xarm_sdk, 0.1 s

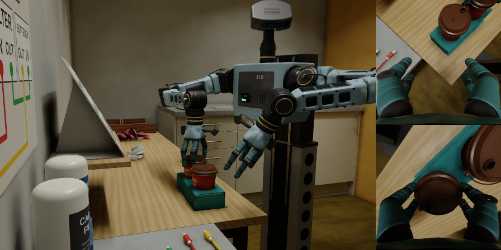R 393 -9 117, 0 0 -100, 84 55 0, 78, tips 19 -47 131, 19 47 131, -19 49 131, -19 -47 131. L 402 248 161, 24 -44 -86, -88 -47 0, 99, tips 18 58 131, 19 -58 131, -19 -58 131, -19 58 131. Base. Camera 1018 933 415, -53 -84 -15, -85 53 1
right.set_servo_cartesian([392.8, -9.1, 116.7, 180.0, 0.0, 123.3])
right.set_gripper_position(597)
right.move_thumb(19.0, -47.5, 131.2)
right.move_index(18.6, 47.1, 131.5)
right.move_middle(-18.6, 49.0, 131.3)
right.move_ring(-18.6, -47.4, 131.5)
left.set_servo_cartesian([401.6, 248.0, 161.2, -180.0, -30.2, -61.9])
left.set_gripper_position(755)
left.move_thumb(18.2, 57.7, 130.9)
left.move_index(18.6, -57.8, 130.9)
left.move_middle(-18.6, -57.9, 130.9)
left.move_ring(-18.6, 57.5, 131.0)
base.move(0.0, 0.0, 0.0)

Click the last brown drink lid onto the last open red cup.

right.set_servo_cartesian([393.7, -10.8, 130.4, 179.9, 0.0, 123.3])
right.set_gripper_position(484)
right.move_thumb(18.6, -37.3, 131.3)
right.move_index(18.6, 28.7, 131.0)
right.move_middle(-18.6, 30.7, 131.1)
right.move_ring(-18.6, -28.8, 131.1)
left.set_servo_cartesian([401.5, 248.0, 161.2, -180.0, -30.2, -61.9])
left.set_gripper_position(758)
left.move_thumb(18.2, 58.2, 130.4)
left.move_index(18.6, -58.4, 130.6)
left.move_middle(-18.6, -57.6, 130.6)
left.move_ring(-18.6, 57.6, 130.8)
base.move(0.1, 0.1, 0.0)
